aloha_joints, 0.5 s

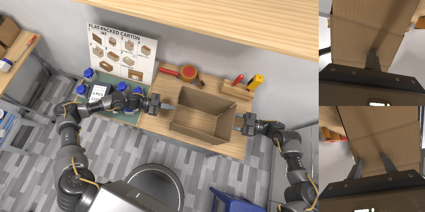R joints 75 37 -94 62 -32 65 40, 608 -167 169, -14 96 -24, -99 -16 -5, 56. L joints 46 51 -69 103 -11 20 54, 542 120 166, 30 -95 -11, 95 30 5, 0. Torso joints 763. Base. Camera 240 53 1046, 30 14 -94, 44 -90 1
[0.810, 0.882, -1.199, 1.800, -0.193, 0.355, 0.935, 0.00, 1.315, 0.647, -1.637, 1.090, -0.552, 1.137, 0.705, 0.51, 0.763, 0.000, 0.000, 0.000]

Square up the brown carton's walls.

[0.789, 0.868, -1.199, 1.802, -0.189, 0.318, 0.966, 0.00, 1.300, 0.627, -1.633, 1.072, -0.563, 1.131, 0.730, 0.51, 0.763, 0.000, 0.000, 0.000]
